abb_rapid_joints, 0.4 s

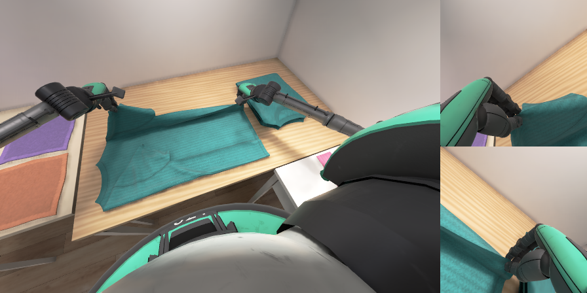R joints 26 55 -39 95 25 -38 42, 572 -314 61, 26 1 -97, 97 1 26, 0, tips 15 38 125, 20 54 126, 4 52 127, -13 47 122, -28 49 110. L joints 66 53 -76 105 25 -57 66, 592 195 169, 28 1 -96, -96 0 -28, 0, tips 14 -36 125, 21 -50 125, 4 -49 126, -12 -48 121, -27 -49 109. Torso joints 318. Base. Head -20 56. Camera 89 -24 558, 48 -19 -86, -34 -94 2
T_ROB_R: MoveAbsJ [25.8,54.8,-38.7,94.7,24.6,-37.7,42.3], vmax, fine, tool0;
T_ROB_R: g_MoveTo 0.0;
T_ROB_R: Set_thumb [15.2,37.9,125.4];
T_ROB_R: Set_index [20.4,53.8,126.4];
T_ROB_R: Set_middle [4.2,51.8,127.1];
T_ROB_R: Set_ring [-12.7,46.8,121.6];
T_ROB_R: Set_little [-27.7,49.4,109.5];
T_ROB_L: MoveAbsJ [66.1,53.4,-75.8,104.7,24.9,-56.9,66.3], vmax, fine, tool0;
T_ROB_L: g_MoveTo 0.0;
T_ROB_L: Set_thumb [14.2,-36.4,125.0];
T_ROB_L: Set_index [20.7,-50.1,125.5];
T_ROB_L: Set_middle [4.3,-49.0,126.1];
T_ROB_L: Set_ring [-12.2,-47.6,121.2];
T_ROB_L: Set_little [-27.3,-48.8,109.3];
Set_torso [317.9];
Set_base [0.0,0.0,0.0];
Set_head [-20.0,56.0];

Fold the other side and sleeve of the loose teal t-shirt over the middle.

T_ROB_R: MoveAbsJ [25.4,53.6,-39.7,92.9,22.0,-36.4,44.0], vmax, fine, tool0;
T_ROB_R: Set_thumb [17.0,59.2,117.3];
T_ROB_R: Set_index [19.7,40.9,121.4];
T_ROB_R: Set_middle [4.7,42.8,122.6];
T_ROB_R: Set_ring [-12.7,47.5,121.5];
T_ROB_R: Set_little [-27.7,49.7,109.5];
T_ROB_L: MoveAbsJ [64.9,52.7,-76.5,103.2,23.6,-55.7,67.1], vmax, fine, tool0;
T_ROB_L: Set_thumb [16.7,-57.0,117.6];
T_ROB_L: Set_index [19.7,-39.1,121.8];
T_ROB_L: Set_middle [4.7,-42.6,122.8];
T_ROB_L: Set_ring [-12.2,-47.4,121.1];
T_ROB_L: Set_little [-27.6,-49.0,109.3];
Set_torso [330.4];
